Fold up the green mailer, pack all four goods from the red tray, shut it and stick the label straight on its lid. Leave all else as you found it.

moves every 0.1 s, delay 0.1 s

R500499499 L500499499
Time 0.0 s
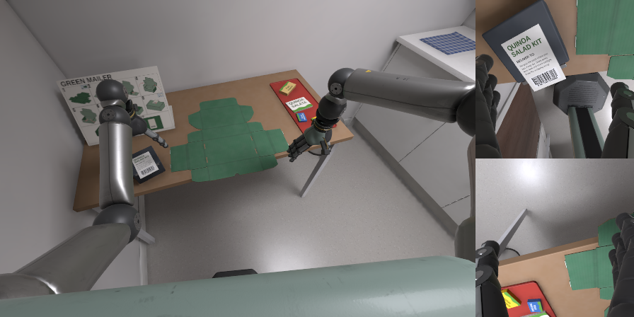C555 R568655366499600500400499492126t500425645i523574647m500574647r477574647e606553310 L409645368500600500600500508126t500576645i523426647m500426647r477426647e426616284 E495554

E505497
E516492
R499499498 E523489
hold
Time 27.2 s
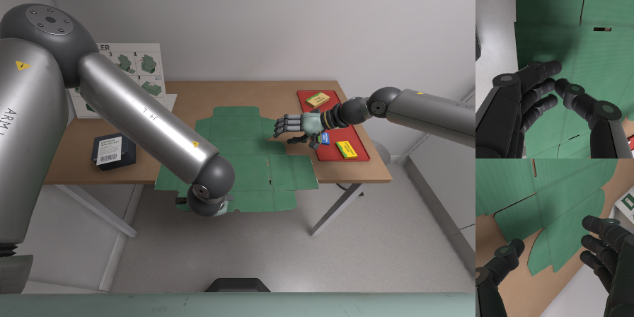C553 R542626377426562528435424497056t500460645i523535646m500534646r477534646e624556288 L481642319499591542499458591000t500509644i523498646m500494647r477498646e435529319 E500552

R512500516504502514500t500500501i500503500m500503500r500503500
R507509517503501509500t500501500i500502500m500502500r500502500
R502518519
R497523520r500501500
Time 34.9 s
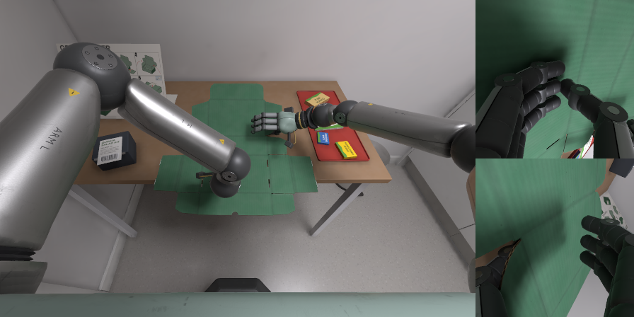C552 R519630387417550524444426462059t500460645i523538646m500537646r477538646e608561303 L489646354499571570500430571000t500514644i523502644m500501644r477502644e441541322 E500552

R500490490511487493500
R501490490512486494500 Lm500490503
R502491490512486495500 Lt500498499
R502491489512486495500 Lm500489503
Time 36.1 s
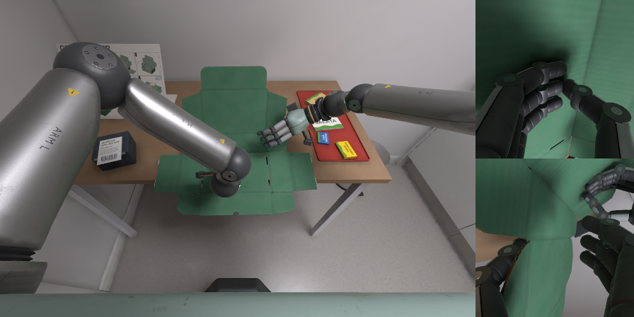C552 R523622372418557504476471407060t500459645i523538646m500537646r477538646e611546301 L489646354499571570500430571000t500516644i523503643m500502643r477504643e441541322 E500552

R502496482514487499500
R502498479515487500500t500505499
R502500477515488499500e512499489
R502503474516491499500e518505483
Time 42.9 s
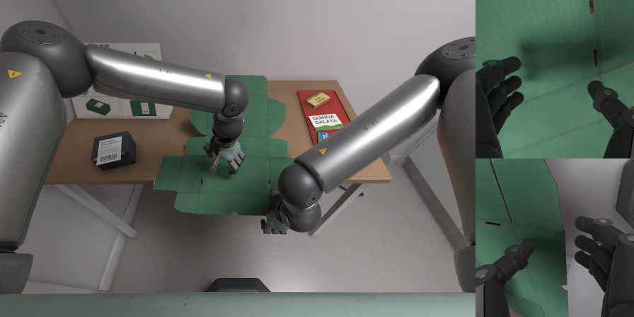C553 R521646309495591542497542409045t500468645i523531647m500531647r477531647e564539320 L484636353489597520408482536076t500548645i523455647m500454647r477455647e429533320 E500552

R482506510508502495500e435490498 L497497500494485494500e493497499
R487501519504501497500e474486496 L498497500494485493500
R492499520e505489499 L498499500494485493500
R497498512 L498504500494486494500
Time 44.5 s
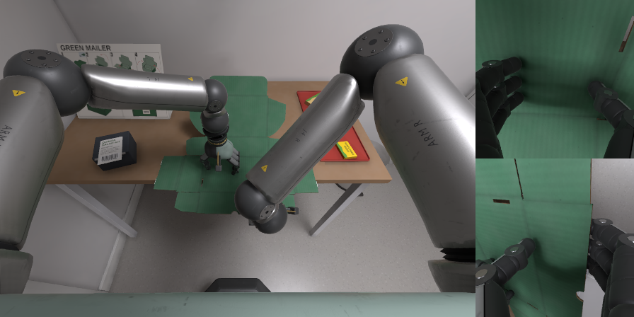C552 R514648318501587550498550413045t500468645i523531647m500531647r477531647e549535321 L483646354502600503400501503076t500548645i523456646m500454646r477455647e423543321 E500552

hold
R501500501
Li500496502
hold
Lt500497500
hold
Li500495502m500501500
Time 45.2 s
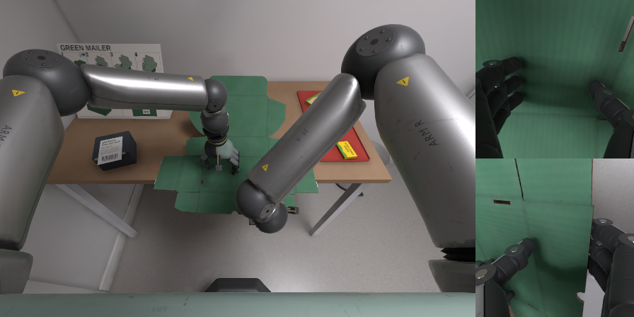C552 R514648319501587550498550413045t500468645i523531647m500531647r477531647e550535321 L483646354502600503400502503076t500548645i523456646m500454647r477455647e423543321 E500552

L499513498t500497501
hold
Li500495502
L498514498
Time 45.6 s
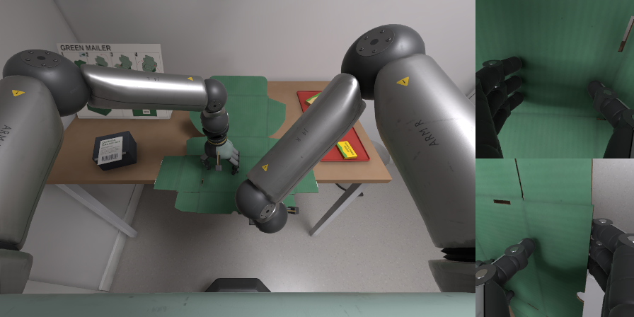C552 R514648319501587550498550414045t500468645i523531647m500531647r477531647e550535321 L482646354501600503400501503075t500547645i523455646m500454647r477455647e423543321 E500552

Li500494502
hold
L499514498
R500491501498500500500 Lt500497500
R500480502495500500500
R501475505494500500500 Li500494502
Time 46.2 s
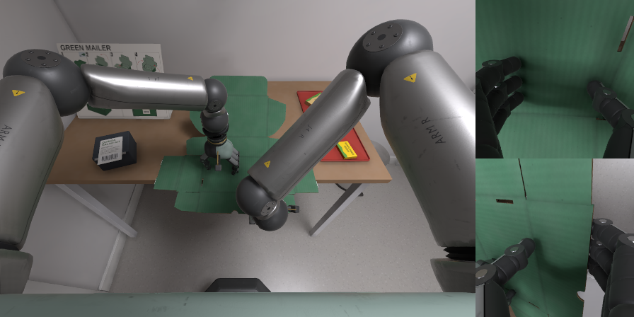C552 R514644319501588547498547412045t500468645i523531647m500531647r477531647e554531320 L483646354502600502400501503075t500547645i523455646m500454647r477455647e423543321 E500552

R501475509492500500500i500499500
R501476514491500500500m500499499
R500478519490500501500i500498499m500498499r500498499
R500482523490500501500i500497499m500497499
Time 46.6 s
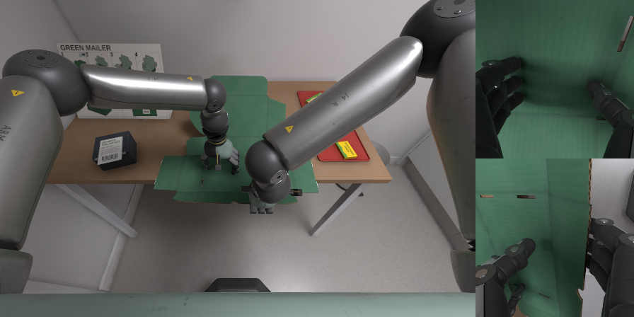C552 R514635324501593536498536407047t500468645i523533647m500533647r477533647e568523317 L482646354502600502400502503075t500547645i523455646m500454647r477455647e423543321 E500552

R500486525490500500500i500496499m500496499
R501491528491500500500i500495499r500496499 Lm500501500
R501495529492500501500m500495499e510499497 Lt500498501
R501501529493501500500i500494499r500495499
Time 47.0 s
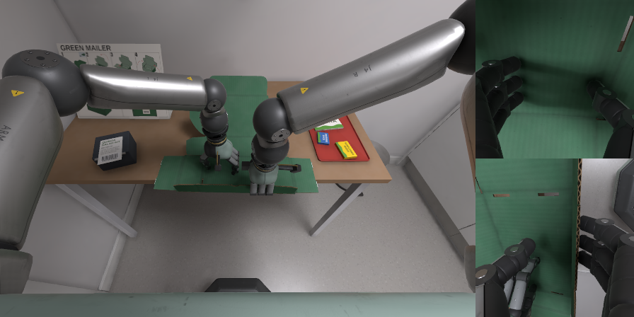C552 R514631334500597523498523403046t500468645i523533647m500532647r477532647e576522315 L482646354502600502400502503074t500547645i523455646m500455647r477455647e423543321 E500552

R501505529495501500500m500495499 Li500493503m500499500
R501511527495500500500i500494499m500495499 Lm500499500
R501514525495500500500 Li500493502
R501512517m500495500r500496500
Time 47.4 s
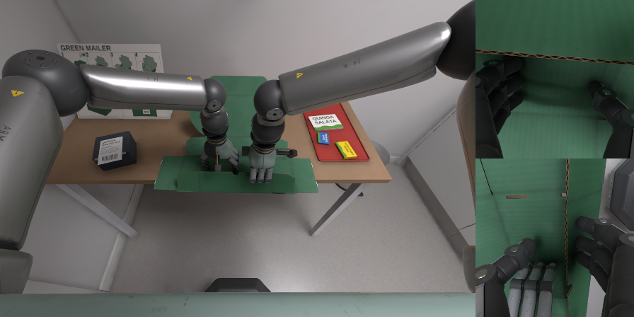C552 R515634345500599515498515401044t500468645i523531647m500530646r477530646e575525316 L482646354502600502400502503075t500547645i523455647m500454647r477455647e423543321 E500552

R501506508i500495499m500496500 Lt500498500
Li500492501
hold
R501503502t500501500i500497499m500497500r500497500
R500498492503501500500t500505500i500499500m500499500r500499500
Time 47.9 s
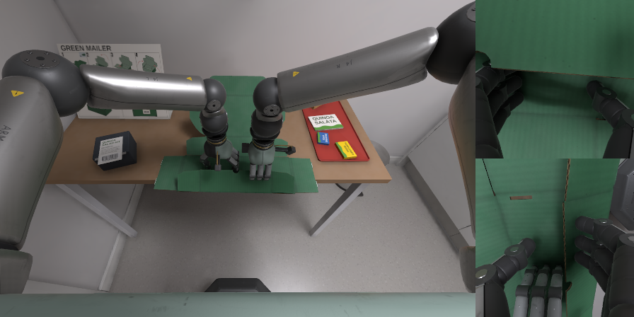C552 R515635346500599513498513401045t500468645i523531646m500531647r477531647e575526317 L482646355502600502400502502075t500547645i523455647m500454647r477455647e423543321 E500552

R500492479505501500500i500500501m500500501r500499500
R500490469507500500500t500505500i500501500m500501500r500501500
R501491466507500500500t500502500i500499500m500498500r500499500
R502488467506500499500t500504498i500497499m500496499r500497499e499487496 Lt500499500
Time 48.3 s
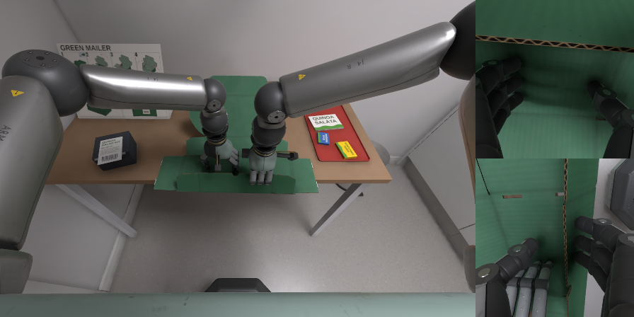C552 R514632336500598521498521402040t500473645i523531647m500531647r477530647e577522315 L482646354502600502400502503075t500547645i523455647m500454647r477455647e423543321 E500552

R505483471504500499500t500505498i500495499m500495499r500495499e499482493 Le507504501
R506480472503500500500t500506498m500495499r500495499e502480491
R507480474503500500500t500505499i500496500r500496500
R505486483t500497502i500501501m500501501r500501501
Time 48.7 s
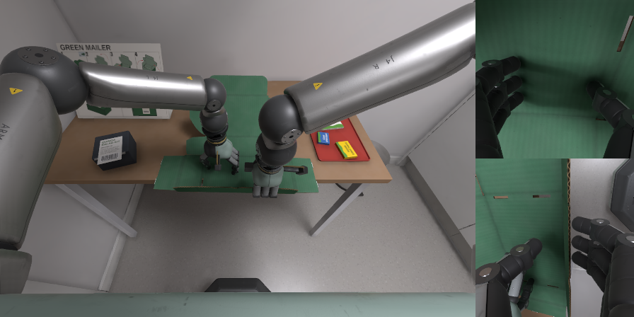C552 R516624324500596527498527404030t500478643i523526646m500526646r477526646e577514311 L482646354502600502400502503075t500547645i523454647m500454647r477455647e423542321 E500552

Rt500499502i500498501m500498501r500499501 Lt500499501
Rt500501502i500496501m500496501r500496501 Li500492501
R500501501500500500500t500504500i500495500m500495500
Rt500505500i500495500m500494500r500495500
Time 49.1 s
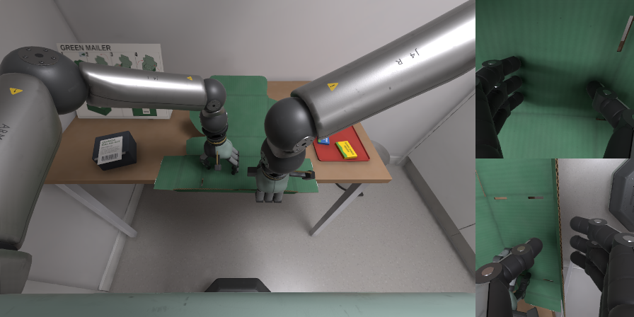C552 R517621321501596528498528404028t500478645i523524647m500523647r477524647e577513311 L482646354502600502400502503075t500547645i523455646m500454647r477455647e423542321 E500552

Rt500505500i500495500m500494500r500494500 Lt500500501
Rt500505500i500495500m500495500r500494500
Rt500505500i500495500m500494500r500494500
Rt500505500i500495500m500494500r500494500
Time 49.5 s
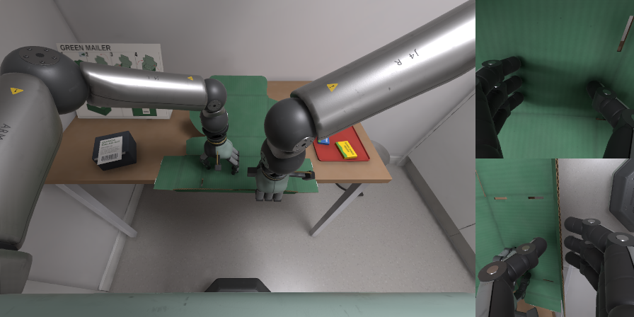C552 R517621321501596529498529404016t500483645i523518647m500517647r477517647e577513311 L482646354501600502400501502075t500547645i523455646m500454647r477455647e423542321 E500552

Rt500505500i500495500m500494500r500494500
Rt500505500i500495500m500494500r500494500
Rt500505500i500494500m500494500r500494500
Rt500505500i500494500m500494500r500494500
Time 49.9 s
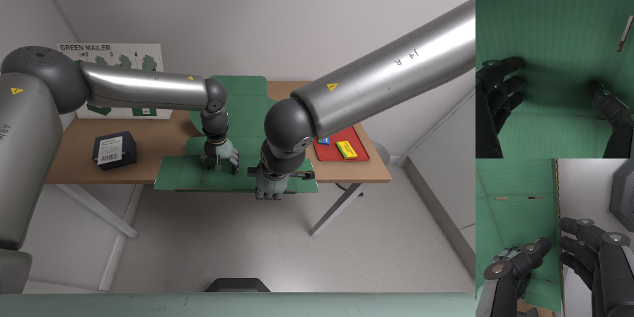C552 R517621321501596529498529404004t500489645i523512647m500510647r477510647e577513311 L482646354501600502400501502075t500547645i523455646m500454647r477455647e423542321 E500552

R502500500499502502500t500505500i500494500m500495500r500494500
R505500498496507506500i500494500
R508500496494512509500t500513494i500493497m500491497r500492497
R509500496493514510500i500494497m500491496 Lt500501500
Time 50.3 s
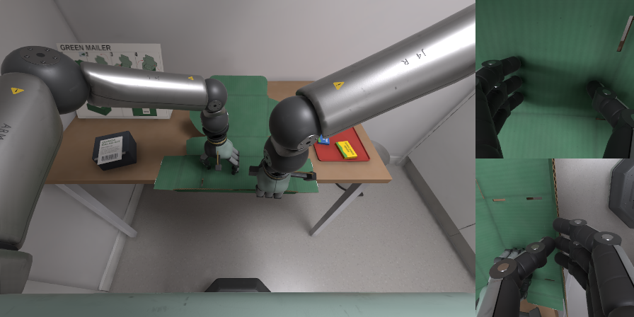C552 R519621320497597525490525404000t500492645i523505647m500507648r477504647e585515309 L482646354501600502400501502075t500547645i523454646m500454647r477455647e424542321 E500552

R508500496493513510500t500505498i500499499m500495498r500499499
R508500496493513510500t500502500i500502501m500495498r500502501
R509500496493514511500t500501499m500495498 Li500491502
R509500496493513510500t500501499m500496498
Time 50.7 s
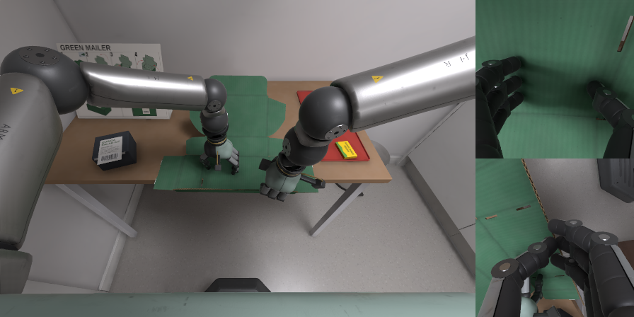C552 R522621318486598517467512406000t500494645i523503645m500508648r477501646e600520304 L482646354502600502400501503075t500547645i523455646m500454647r477455647e423542321 E500552

R509500496493513510500r500501500
R508500496493513510500t500502499m500496498
R508500496493513511500
R508500496493513511500e529513477
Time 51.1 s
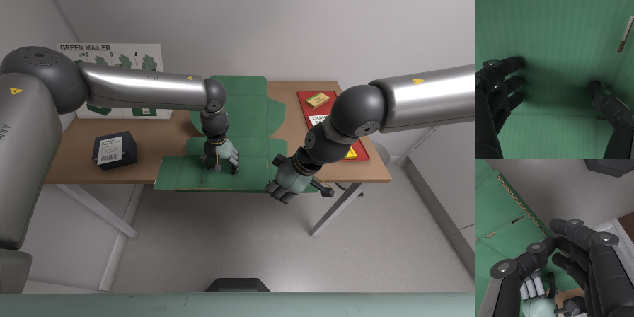C552 R525621316474596511449496414000t500493645i523504646m500507648r477502646e614527296 L482646354502600502400502503075t500547645i523455646m500454647r477455647e423542321 E500552

R509501495493514510500
R508500496493514510500
R508500496493514511500 Li500490501
R509500496493513510500
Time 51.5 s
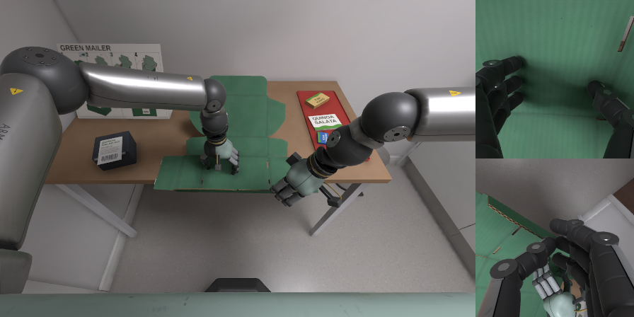C552 R529621314461592508434478428000t500493645i523504646m500507648r477502646e625533285 L482646354502600502400502503076t500547645i523455647m500454647r477455647e423542321 E500552

R509501495493513510500 Li500489501
R507501495493513510500
R508501495493513510500
R508500496493513511500
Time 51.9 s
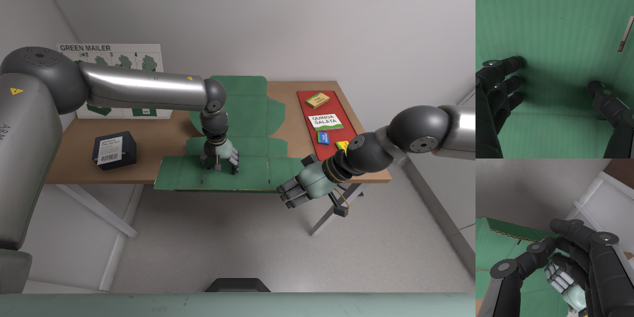C552 R532621312449585508426461445000t500493645i523504646m500507648r477502646e634541272 L482646354502600502400502503075t500547645i523455646m500454647r477455647e423542321 E500552

R507500496493513511500
R508500495493514510500 Lt500499500
R508501495493513510500 Li500488501
R507501495493513510500
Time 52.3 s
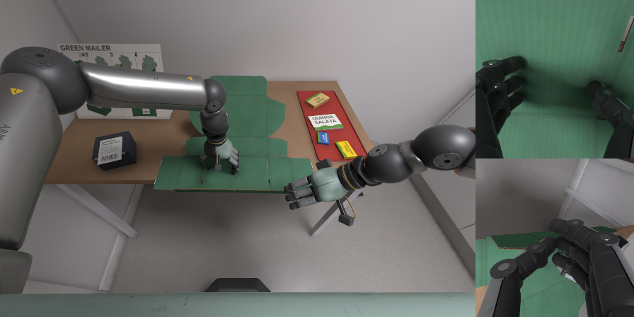C552 R536621310438577511425444465000t500493645i523504646m500507648r477502646e640547258 L482646354502600502400502503075t500547645i523455646m500454647r477455647e423542321 E500552

R508501495493514510500
R508500495493514510500 Lt500500501
R507502495493513510500
R506505496494512509500
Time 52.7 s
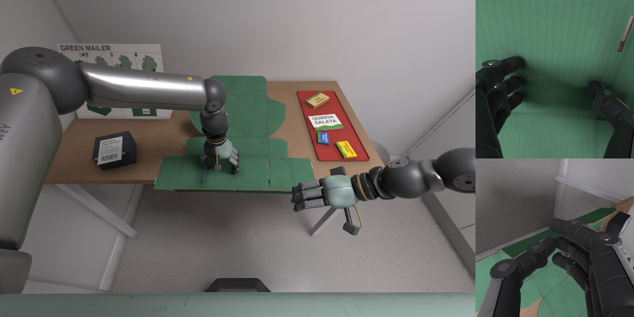C552 R539621308429569517429430487000t500493645i523504646m500507648r477502646e642552244 L482646355502600502400502503075t500547645i523455646m500454647r477455647e423542321 E500552

R505513497496512507500
R502524499500509501500m500497499
R500533500503506497500
R499538501503505495500
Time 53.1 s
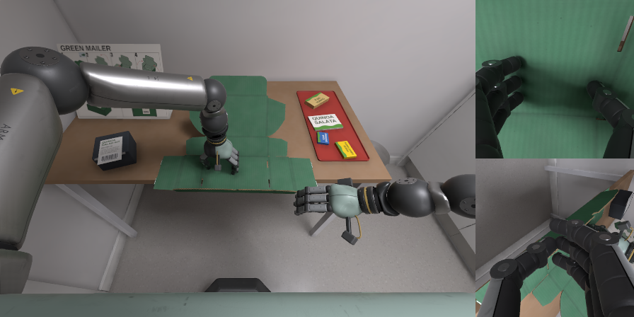C552 R541629308428565526433426499000t500493645i523504646m500507648r477502646e642554241 L482646355502600502400501503075t500547645i523455646m500454647r477455647e423542322 E500552

R500538505503505495500
R499535513e496508525 Li500488502
R499527516501502499500e495510525
R499514510
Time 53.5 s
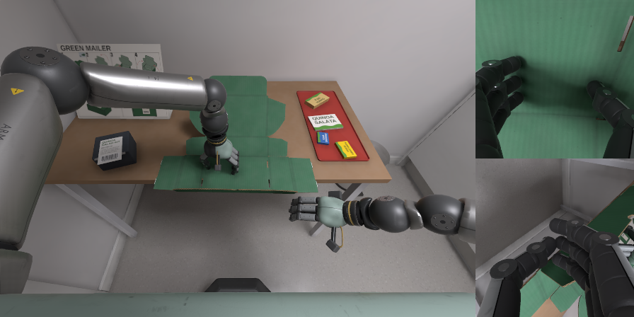C552 R541644311433567532430429501000t500493645i523504646m500508648r477502646e641557251 L482646355502600502400502503075t500547645i523455646m500454647r477455647e423542321 E500552

Li500487501
hold
hold
R499494517499499500500
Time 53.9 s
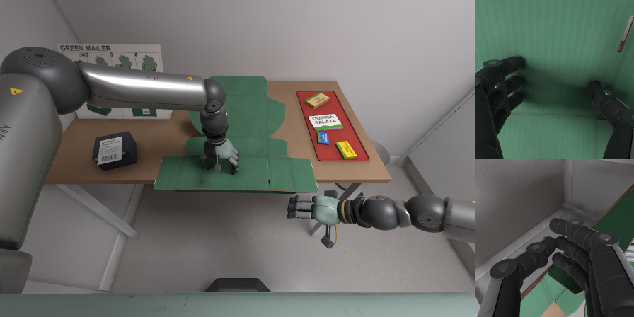C552 R541646313433567533430429501000t500493645i523504646m500508648r477502646e641557252 L482646355502600502400502503075t500547645i523455647m500454647r477455647e423542321 E500552

R498488533498498500500
R494485539495495500500
R489486537492492500500 Li500486501
R482487536490490500500e480491553
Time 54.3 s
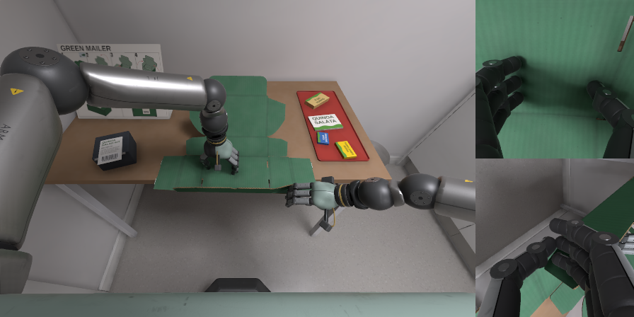C552 R539641325431568525430429501000t500493645i523504646m500508648r477502646e637556265 L482646355502600502400502503075t500547645i523455647m500454647r477455647e423542321 E500552

R476488534489489500500
R473491532490490499500 Li500486500
R471496527493493499500
R467501517496496500500
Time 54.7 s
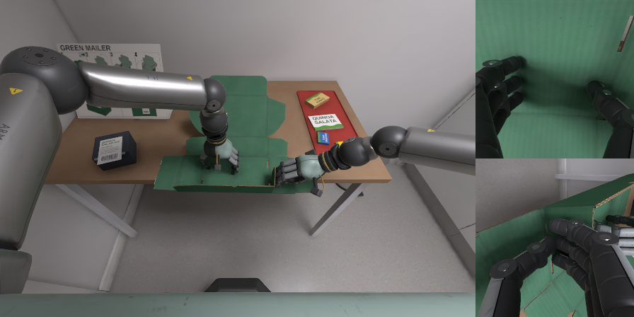C552 R530637339429571504429429501000t500493645i523503646m500507648r477502646e626553286 L482646354502600502400502503075t500547645i523455647m500454647r477455647e423542321 E500552

R465508503
R468512487
R475513477e494508506
R487508483 Lm500501500
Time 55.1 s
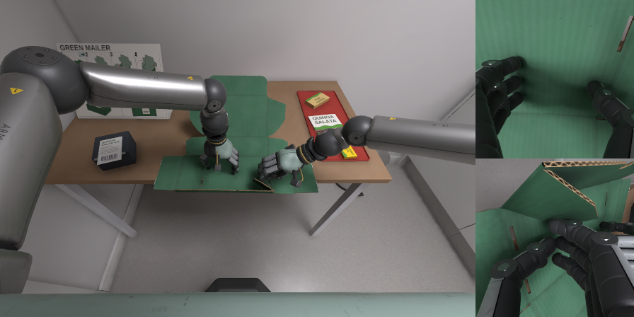C552 R516640338429571501429429501000t500493645i523503645m500507648r477502646e620556293 L482646354501600502400501503075t500547645i523454646m500454647r477455647e423542321 E500552

R495504493 Lt500501500
hold
hold
Li500486501
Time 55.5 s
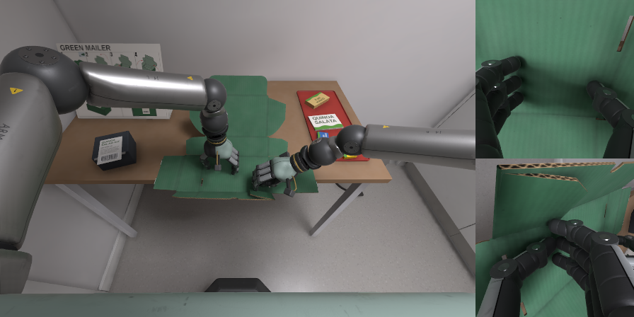C552 R514642335429570501430429501000t500493645i523503645m500507648r477502646e620556293 L482646354502600502400501503075t500547645i523454646m500454647r477455647e423542321 E500552

R502500501
R510495511
R520489521 Lm500501500
R528488517
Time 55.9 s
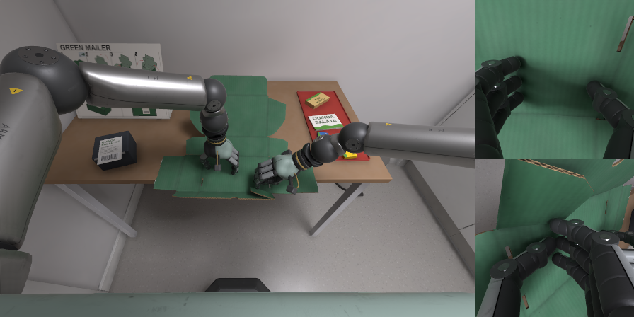C552 R518639339429570501430429501000t500493645i523504646m500507648r477502646e621555293 L482646354502600502400502503075t500547645i523454646m500454647r477455647e423542321 E500552

R532491507
R534495499500501499500
R536497498500503498500e516493480
R534498507501508496500e513493482
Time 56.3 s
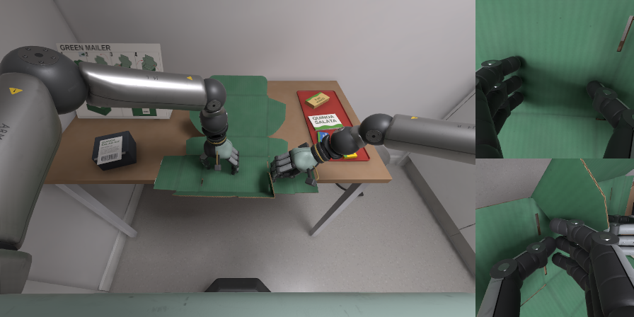C552 R533637340430571503429430502000t500493645i523504646m500507648r477502646e627552284 L482646354502600502400502503075t500547645i523454646m500455647r477455647e423542321 E500552

R531500519501513494500e508495488 Lt500502501
R530500526501516493500e506496493
R530500528501517492500
R526500530501516493500
